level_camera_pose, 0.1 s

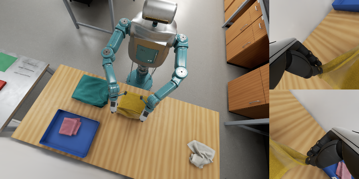R -94 891 166, 0 100 0, -14 0 -99, 2, tips 15 34 125, 21 50 125, 4 51 126. L 126 890 103, 0 100 0, 41 0 91, 0, tips 16 -35 125, 22 -50 125, 5 -48 126. Base. Camera 1887, 7 93 36, 100 -7 0
R477723292500600500486500401002t500500500i500500500m500500500 L531722276500600500541500591000t500500500i500500500m500500500 B500500500

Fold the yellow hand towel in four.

R478722293500600500485500401000t502517495i499488495m501495497 L532722277500600500540500592000t501482494i497509496m500504498
